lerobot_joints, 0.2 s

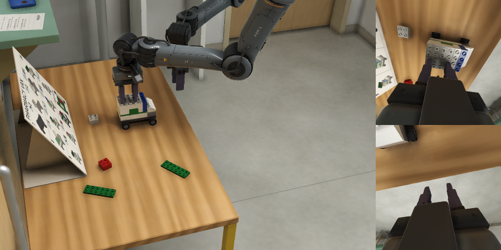R joints -18 11 -31 113 -21 -91 55, 245 -80 81, 0 0 -100, -2 -100 0, 41. L joints 12 -7 -27 81 -11 -95 -53, 452 8 112, 1 0 -100, -100 2 -1, 33. Torso joints 519. Base. Camera 751 1492 1183, -26 -74 -62, -95 31 3
{"right_j1.pos": -18.5, "right_j2.pos": 11.4, "right_j3.pos": -31.4, "right_j4.pos": 112.6, "right_j5.pos": -20.7, "right_j6.pos": -91.1, "right_j7.pos": 55.0, "right_grip.pos": 44, "left_j1.pos": 11.7, "left_j2.pos": -7.1, "left_j3.pos": -26.9, "left_j4.pos": 81.5, "left_j5.pos": -10.7, "left_j6.pos": -94.7, "left_j7.pos": -52.8, "left_grip.pos": 36, "t1.pos": 518.6, "forward.pos": 0.0, "left.pos": 0.0, "turn_left.pos": 0.0}

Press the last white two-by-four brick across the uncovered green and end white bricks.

{"right_j1.pos": -18.8, "right_j2.pos": 11.5, "right_j3.pos": -31.5, "right_j4.pos": 113.0, "right_j5.pos": -20.6, "right_j6.pos": -91.4, "right_j7.pos": 55.1, "right_grip.pos": 44, "left_j1.pos": 10.7, "left_j2.pos": -6.1, "left_j3.pos": -27.3, "left_j4.pos": 80.4, "left_j5.pos": -10.6, "left_j6.pos": -92.9, "left_j7.pos": -52.5, "left_grip.pos": 36, "t1.pos": 516.8, "forward.pos": 0.0, "left.pos": 0.2, "turn_left.pos": 0.0}
